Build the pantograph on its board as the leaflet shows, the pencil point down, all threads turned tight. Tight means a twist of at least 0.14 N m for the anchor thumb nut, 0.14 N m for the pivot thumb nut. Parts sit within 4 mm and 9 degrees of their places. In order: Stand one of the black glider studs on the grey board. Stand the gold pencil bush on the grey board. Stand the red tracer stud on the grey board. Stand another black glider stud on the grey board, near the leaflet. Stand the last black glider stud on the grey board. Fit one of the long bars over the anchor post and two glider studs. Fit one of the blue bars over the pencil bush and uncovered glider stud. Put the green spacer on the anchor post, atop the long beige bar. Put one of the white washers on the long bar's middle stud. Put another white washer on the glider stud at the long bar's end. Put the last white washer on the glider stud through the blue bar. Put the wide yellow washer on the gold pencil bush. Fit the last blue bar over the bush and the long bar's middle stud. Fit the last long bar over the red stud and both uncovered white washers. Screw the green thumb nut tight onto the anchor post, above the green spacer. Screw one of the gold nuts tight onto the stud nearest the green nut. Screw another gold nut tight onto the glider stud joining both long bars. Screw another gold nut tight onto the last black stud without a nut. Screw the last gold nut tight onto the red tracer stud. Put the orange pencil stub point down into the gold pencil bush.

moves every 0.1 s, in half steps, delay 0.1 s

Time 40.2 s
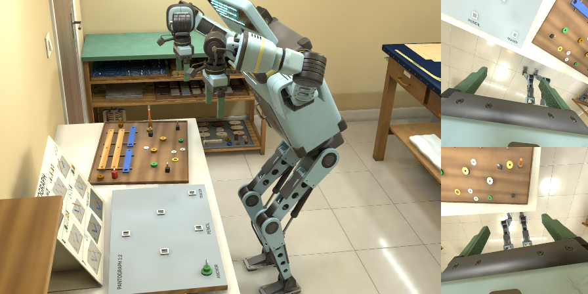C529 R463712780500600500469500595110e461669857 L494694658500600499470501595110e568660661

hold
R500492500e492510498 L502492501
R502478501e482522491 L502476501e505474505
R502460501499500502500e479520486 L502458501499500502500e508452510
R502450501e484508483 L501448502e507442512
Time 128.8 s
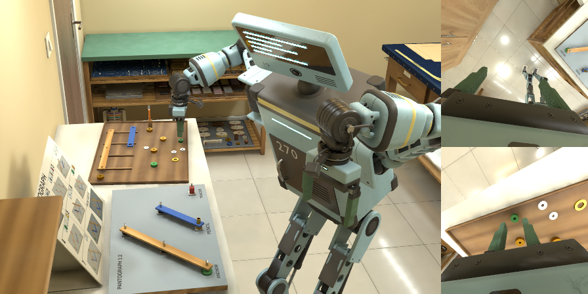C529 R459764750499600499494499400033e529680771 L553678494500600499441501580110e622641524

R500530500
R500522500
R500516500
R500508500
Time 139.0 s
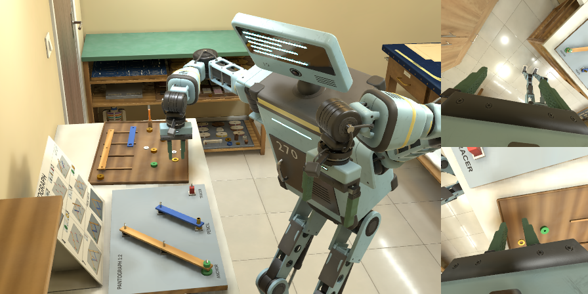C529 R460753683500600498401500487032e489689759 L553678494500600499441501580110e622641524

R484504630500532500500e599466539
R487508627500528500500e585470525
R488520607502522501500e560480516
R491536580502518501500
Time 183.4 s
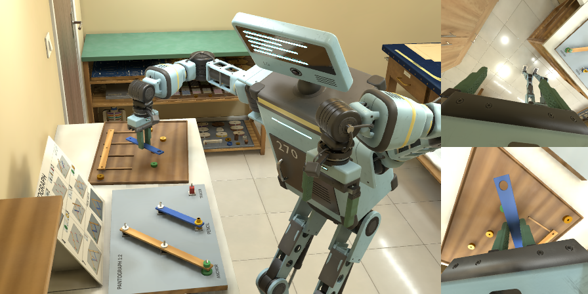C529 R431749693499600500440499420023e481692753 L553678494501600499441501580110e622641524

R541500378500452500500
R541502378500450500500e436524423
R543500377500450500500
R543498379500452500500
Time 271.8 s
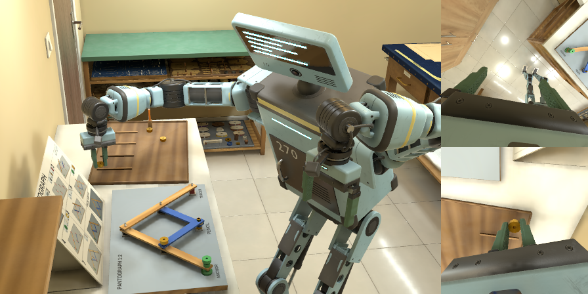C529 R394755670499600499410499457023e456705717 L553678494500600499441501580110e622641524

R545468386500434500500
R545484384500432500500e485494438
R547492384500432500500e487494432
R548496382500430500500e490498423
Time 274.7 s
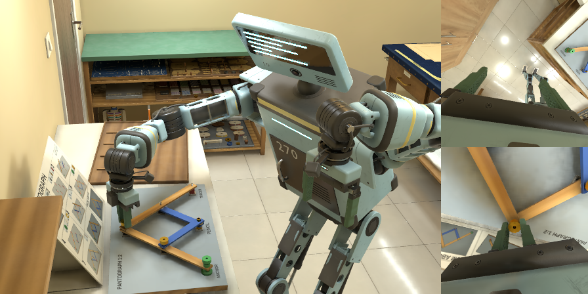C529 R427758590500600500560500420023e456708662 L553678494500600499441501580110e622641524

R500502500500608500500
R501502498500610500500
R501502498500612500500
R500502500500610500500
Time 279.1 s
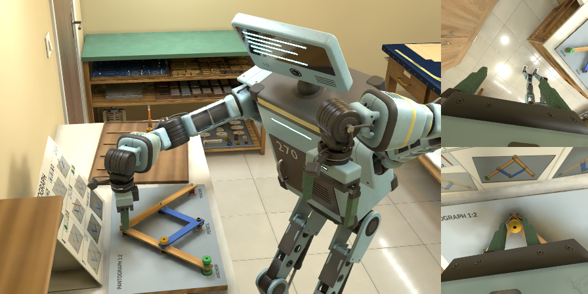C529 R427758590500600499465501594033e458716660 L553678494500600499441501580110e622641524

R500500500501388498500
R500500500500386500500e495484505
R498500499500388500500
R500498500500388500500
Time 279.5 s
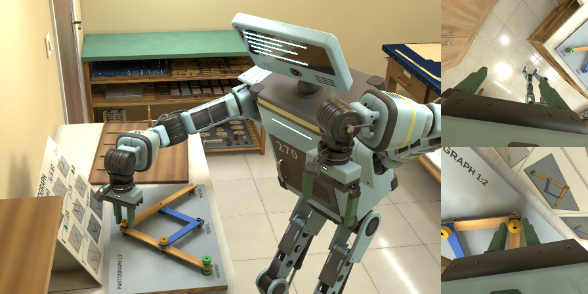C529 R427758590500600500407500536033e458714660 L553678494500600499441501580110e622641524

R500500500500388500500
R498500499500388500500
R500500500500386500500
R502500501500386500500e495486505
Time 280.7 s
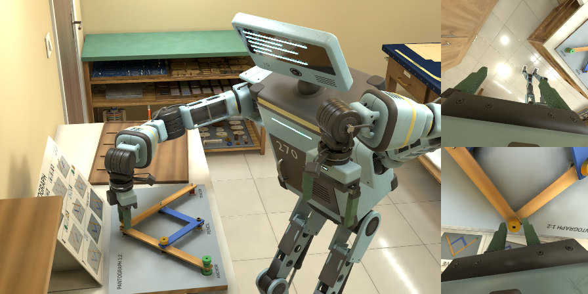C529 R427758590500600499547499412033e456708662 L553678494500600499441501580110e622641524

R498498499500476500500
R500500500
hold
R500500500500502500482
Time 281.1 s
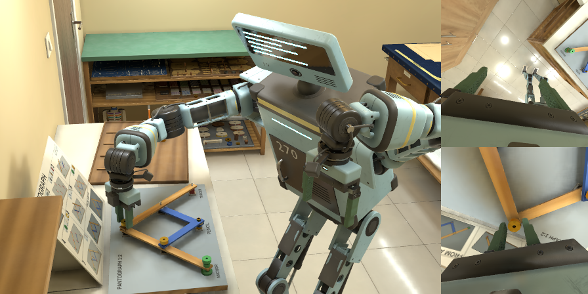C529 R427758590500600499571500430033e455707662 L553678494500600499441501580110e622641524

hold
hold
hold
R500500500500508500500
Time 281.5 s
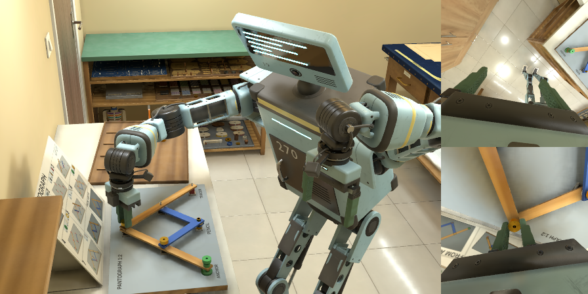C529 R427758590500600499571500429023e455707662 L553678494500600499441501580110e622641524

R500500500500546500500
R500500500500586500490
R500500500500606500500
R500500500500610500500
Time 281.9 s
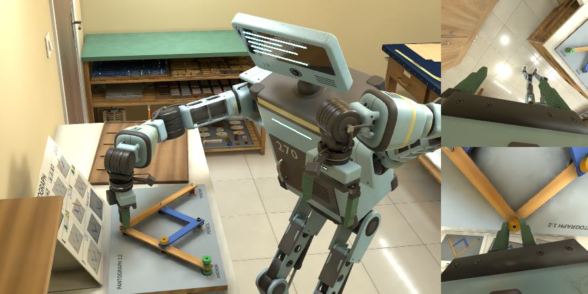C529 R427758590500600500534500406023e456708662 L553678494500600499441501580110e622641524

R501500498500610500500e502504499
R501500498500612500500
R501500498498612499500
R501500498498610499500
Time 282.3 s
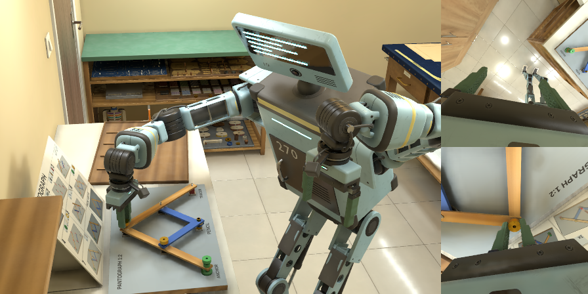C529 R427758590500600500463500407023e456709661 L553678494500600499441501580110e622641524

R501500498500610500500e502506501
R501502498500610500500
R501502498499610502500
R501502498499612502500
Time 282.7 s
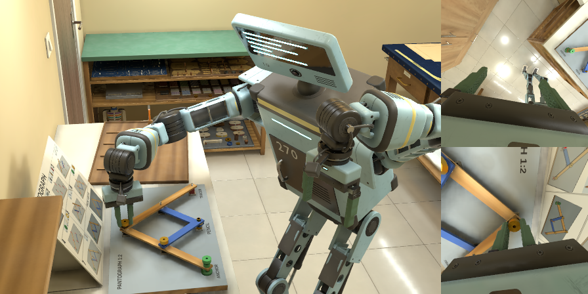C529 R427758590500600500407500464023e457711661 L553678494500600499441501580110e622641524

R501502498498612499500
R501502498498610499500e502506499
R501502498500610500500
R499502498500610500500
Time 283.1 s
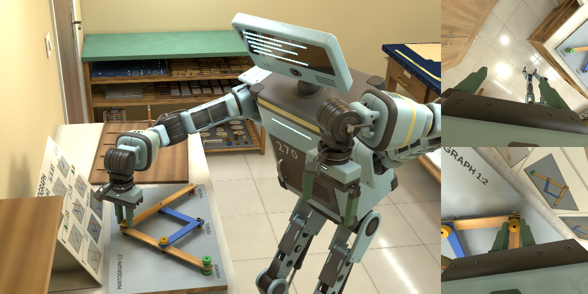C529 R427758590500600500416500554023e457714660 L553678494500600499441501580110e622641524

R499502498499612502500
R501502498499612502500
R500502500498610501500e500510500
R498502499498610499500
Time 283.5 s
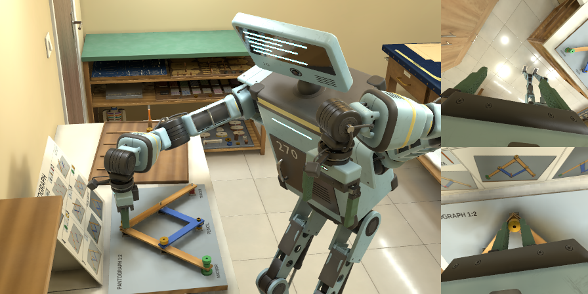C529 R427758590500600500483500599023e459716659 L553678494500600499441501580110e622641524

R498502499500610500500
R500502500500612500500
R500502500499612502500
R500502500500610500500
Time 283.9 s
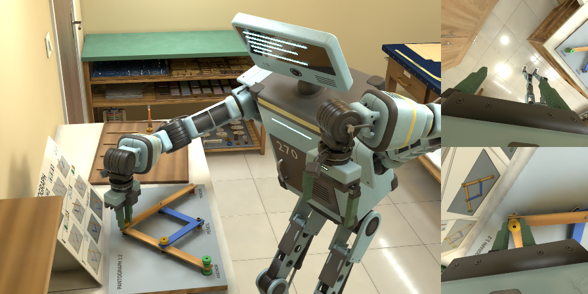C529 R427758590501600499561500579023e460719659 L553678494500600499441501580110e622641524

R500502500500610500500e506510493
R500502500500604500500
R500502500500564500500
R500502500500522500500
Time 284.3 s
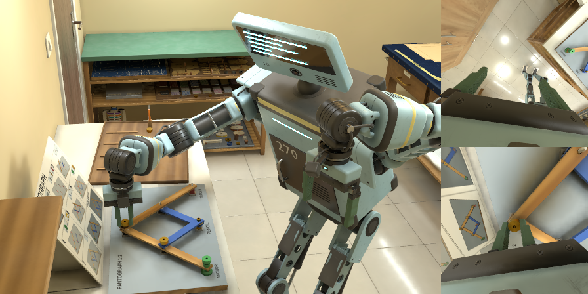C529 R427758590500600499598500521023e461721657 L553678494500600499441501580110e622641524

hold
hold
R500502500500500500510
hold
hold
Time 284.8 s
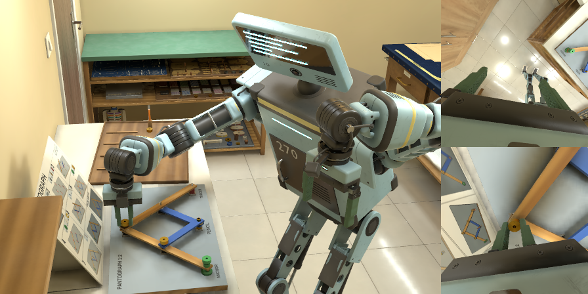C529 R427758590500600499599500511023e462722657 L553678494500600499441501580110e622641524

hold
R500498500500476500500
R500498500500430500500
R500500500500398500500
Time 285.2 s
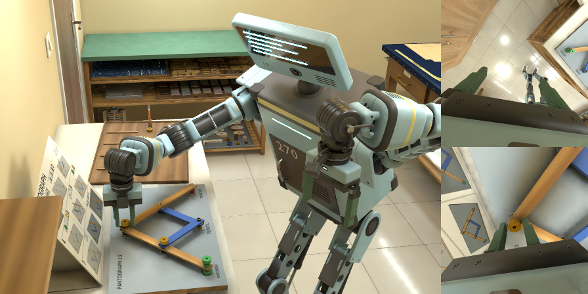C529 R427758590500600499598500517033e461722657 L553678494500600499441501580110e622641524

R500500500500388500500
R500500500500388500500e490480508
R500500500500388500500
R500500500500388500500
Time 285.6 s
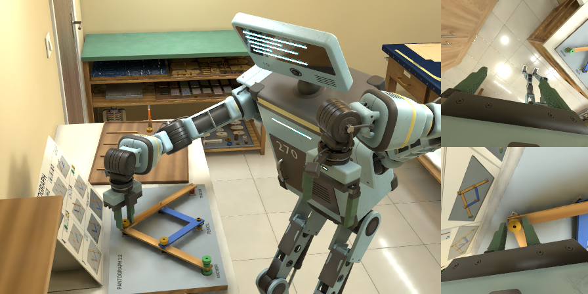C529 R427758590500600499564501577033e460719659 L553678494500600499441501580110e622641524

R500500500500388500500
R498500499500386500500
R500500500500386500500
R500498500500388500500
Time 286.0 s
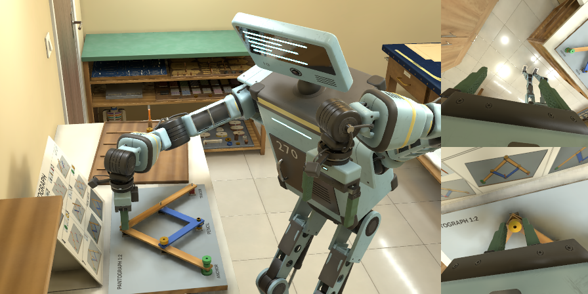C529 R427758590500600499475501597033e459716660 L553678494500600499441501580110e622641524

R500500500500388500500e493484504
R500500500500388500500
R499500502500388500500
R500500500500386500500
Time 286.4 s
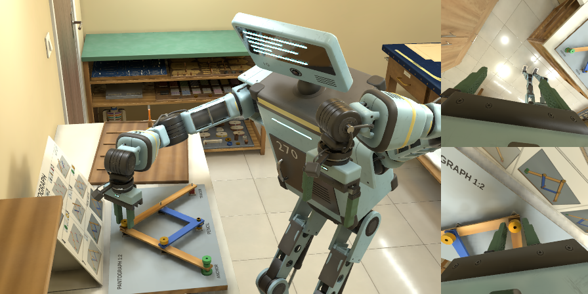C529 R427758590500600499411500546033e457713661 L553678494500600499441501580110e622641524

R500500500500386500500
R500500500500388500500
R500500500500388500500e495486503
R500500500500388500500
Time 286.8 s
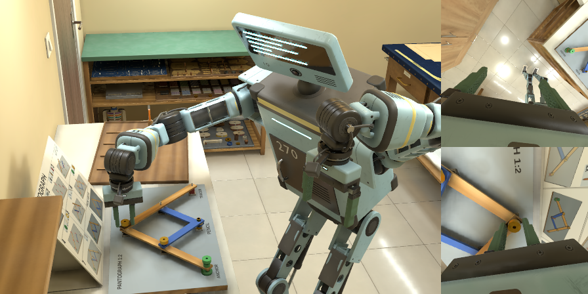C529 R427758590500600499404500474033e457712661 L553678494500600499441501580110e622641524

R500500500500386500500
R500500500500386500500
R498498499500388500500
R500500500500388500500
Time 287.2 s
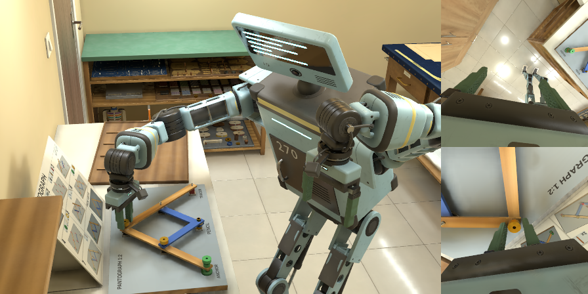C529 R427758590500600499466499406033e456710662 L553678494500600499441501580110e622641524

R500500500500388500500e497488503
R500500500500388500500
R500500500500386500500
R500500500500412500500
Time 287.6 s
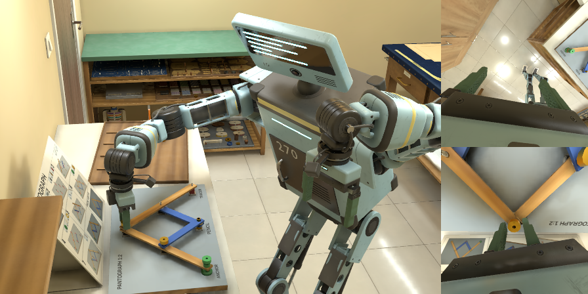C529 R427758590500600500547500412033e456708662 L553678494500600499441501580110e622641524

R500500500498458499500
hold
R500500500500500500500
hold
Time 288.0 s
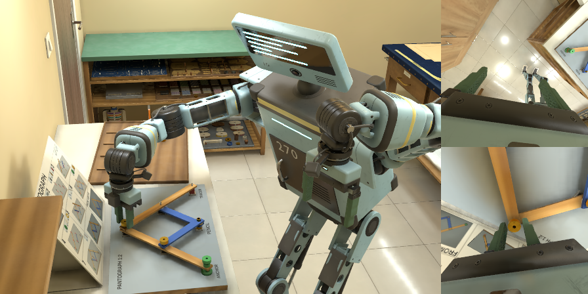C529 R427758590500600499578499437033e456708662 L553678494500600499441501580110e622641524

R500500500500500500482
hold
hold
hold
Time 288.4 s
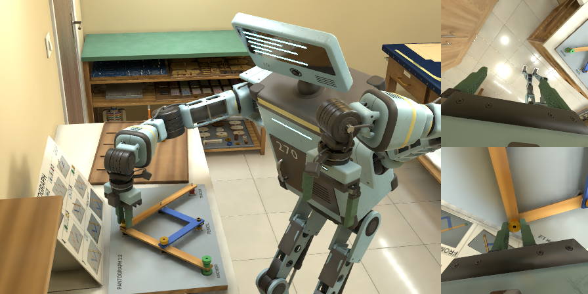C529 R427758590500600499578499437024e456707662 L553678494500600499441501580110e622641524

R500500500500526500500
R500500500500570500500
R500500500500600500500e501500498
R500500500500608500500
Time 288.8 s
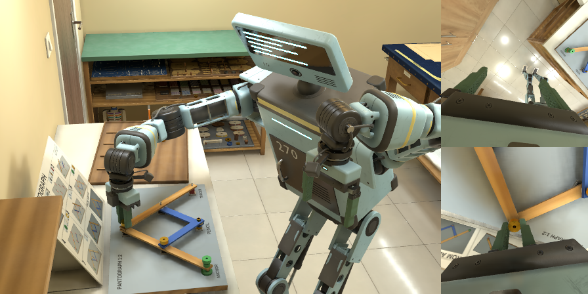C529 R427758590500600499561499421023e456708662 L553678494500600499441501580110e622641524

R500500500500610500500
R501500498500610500500
R501500498500610500500
R501502498500610500500e501504496
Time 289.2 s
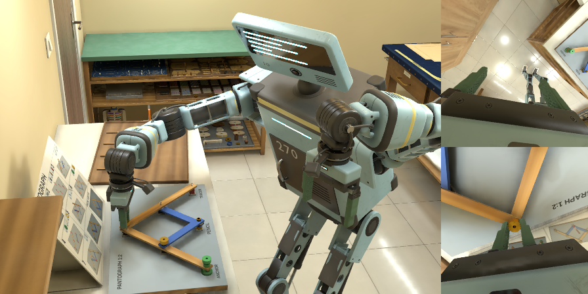C529 R427758590500600499484499401023e456709662 L553678494500600499441501580110e622641524

R501502498500612500500
R501502498500612500500
R501502498498610499500
R501502498498610499500
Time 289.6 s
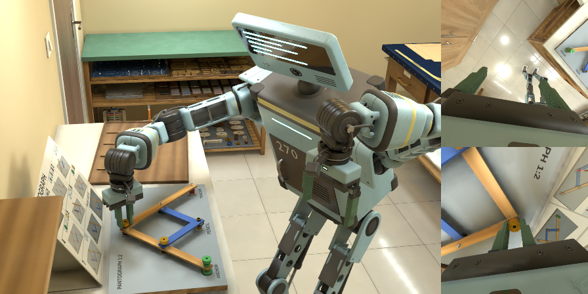C529 R427758590500600500416500446023e457711661 L553678494500600499441501580110e622641524

R501502498498610499500
R501502498500612500500e502506499
R501502498500612500500
R501502498498610499500
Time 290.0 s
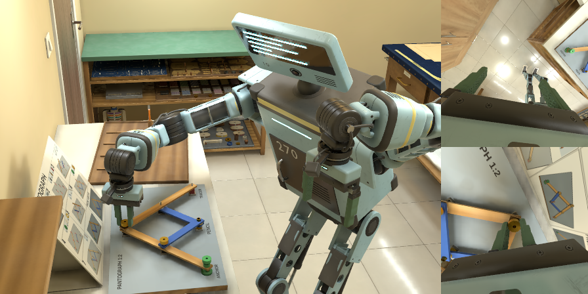C529 R427758590500600500403500525023e457713661 L553678494500600499441501580110e622641524

R501502498498610499500
R501502498500610500500
R501502498500612500500e503508497
R501502498499612502500
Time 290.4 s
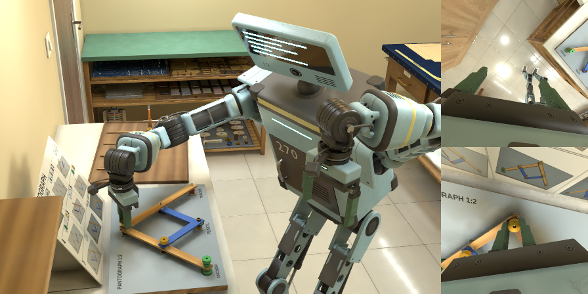C529 R427758590500600500444500583023e458716660 L553678494500600499441501580110e622641524

R499502498498610501500
R499502498498610499500
R498502499500610500500
R500502500499612502500e505510497
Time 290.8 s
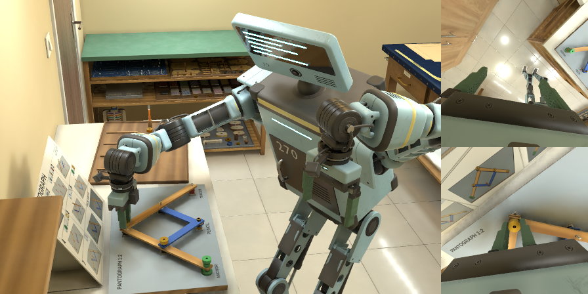C529 R427758590501600500533500594023e459718659 L553678494500600499441501580110e622641524

R500502500499612502500
R500502500500612500500
R500502500500586500500
R500502500500542500500
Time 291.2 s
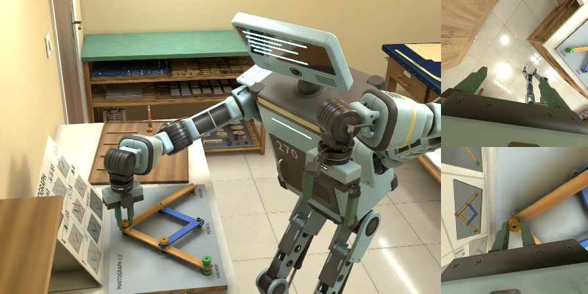C529 R427758590500600499588500548023e461720657 L553678494500600499441501580110e622641524

hold
hold
R500502500500500500510
hold
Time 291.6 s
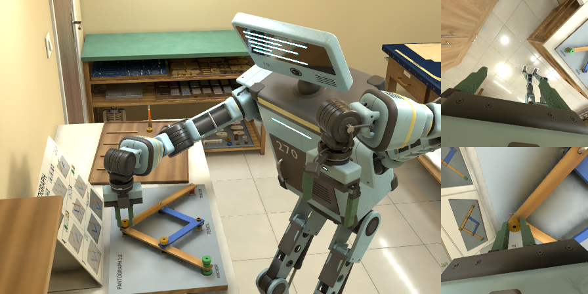C529 R427758590500600499598500521023e461721657 L553678494500600499441501580110e622641524

hold
hold
R500498500500492500500
R500498500500456500500
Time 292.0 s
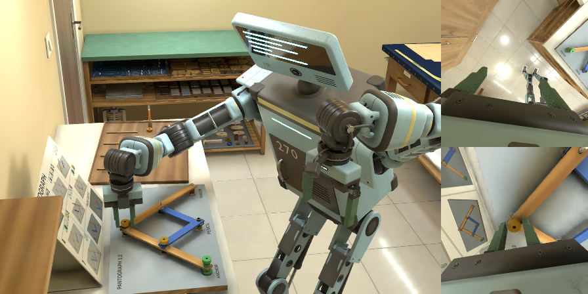C529 R427759590500600499598500521033e461721657 L553678494500600499441501580110e622641524

R500500500500418500500
R500500500500400500500e489484510
R498500499500396500500
R498498499500396500500
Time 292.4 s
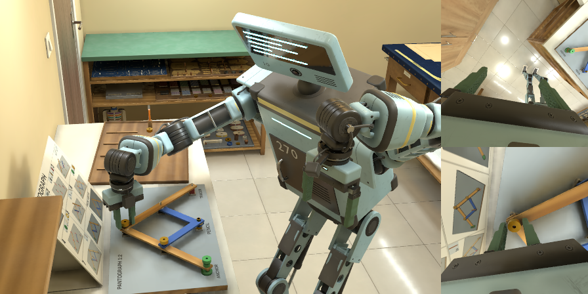C529 R427759590500600499581500558033e460719658 L553678494500600499441501580110e622641524

R500498500500394500500
R500500500500394500500
R500500500501396498500
R500500500501396498500
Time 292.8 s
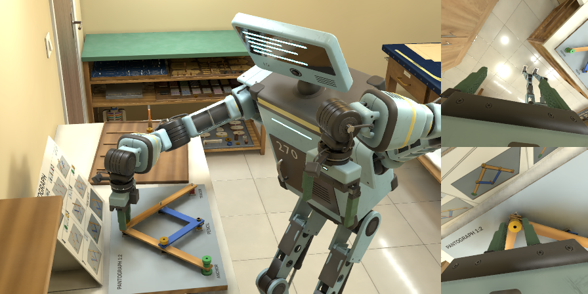C529 R427759590500600499506501600033e459717659 L553678494500600499441501580110e622641524

R499500502500394500500e492484508
R499500502500394500500
R500498500498396499500
R501500498501396498500
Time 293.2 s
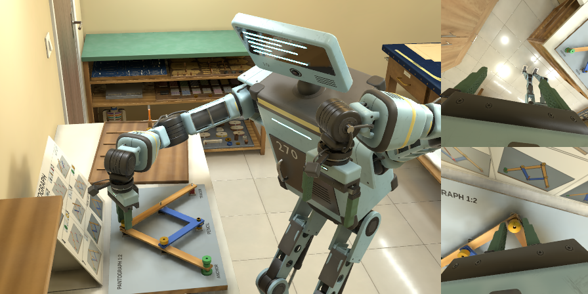C529 R427759590500600500434500575033e458714660 L553678494500600499441501580110e622641524

R500500500500396500500
R500500500500396500500
R500500500500394500500
R500500500500394500500e495486503
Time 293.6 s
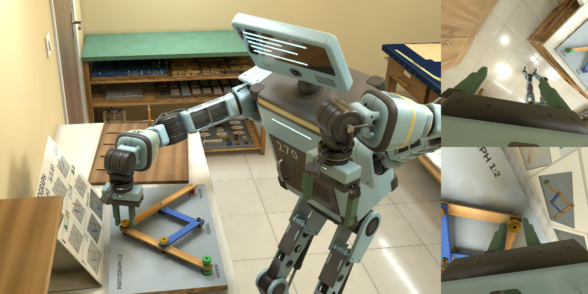C529 R427758590500600499400500507033e457713661 L553678494500600499441501580110e622641524

R500500500500396500500
R500498500500396500500
R500500500500402500500
R498500499500438500500
